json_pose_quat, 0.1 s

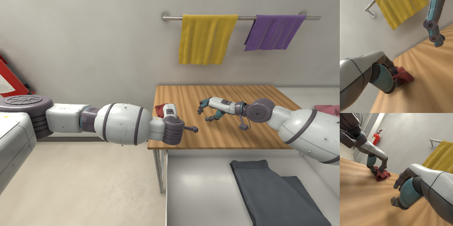R 721 -188 220, 32 35 -88, 59 66 47, 30, tips 21 33 153, 30 83 155, 6 84 154. L 735 -1 182, 47 7 -88, -87 -12 -47, 5, tips 23 -49 150, 29 -74 153, 6 -75 153. Base. Head 0 42. Camera 236 0 673, 74 0 -67, 0 -100 0
{"right": {"position": [0.721, -0.188, 0.220], "rotation": [0.089, 0.347, 0.906, 0.226], "gripper": 0.030, "thumb": [0.021, 0.033, 0.153], "index": [0.030, 0.083, 0.155], "middle": [0.006, 0.084, 0.154]}, "left": {"position": [0.735, -0.001, 0.182], "rotation": [0.185, -0.733, 0.635, -0.159], "gripper": 0.005, "thumb": [0.023, -0.049, 0.150], "index": [0.029, -0.074, 0.153], "middle": [0.006, -0.075, 0.153]}, "base": [0.000, 0.000, 0.000], "head": [0.000, 0.734]}

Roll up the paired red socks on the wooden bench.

{"right": {"gripper": 0.031, "thumb": [0.022, 0.033, 0.153], "index": [0.030, 0.084, 0.155]}, "left": {"position": [0.738, 0.000, 0.180], "rotation": [0.194, -0.730, 0.634, -0.163], "gripper": 0.000, "thumb": [0.025, -0.068, 0.143], "index": [0.029, -0.059, 0.148], "middle": [0.006, -0.068, 0.151]}}
